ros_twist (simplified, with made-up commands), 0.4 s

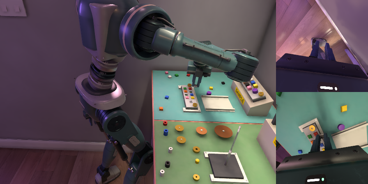R 399 -171 862, 8 8 -99, 69 -72 0, 14. L -7 319 404, -2 -1 -100, 100 1 -2, 21. Base. Camera -357 -784 1454, 45 69 -57, 84 -54 1

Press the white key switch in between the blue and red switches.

right_twist: {linear: {x: -0.064, y: -0.004, z: -0.015}, angular: {x: 0.01, y: -0.02, z: 0.42}}
right_gripper: {position: 0.007}
left_twist: {linear: {x: 0.000, y: 0.000, z: 0.000}, angular: {x: 0.00, y: 0.00, z: 0.00}}
left_gripper: {position: 0.021}
cmd_vel: {linear: {x: 0.000, y: 0.000}, angular: {z: 0.000}}
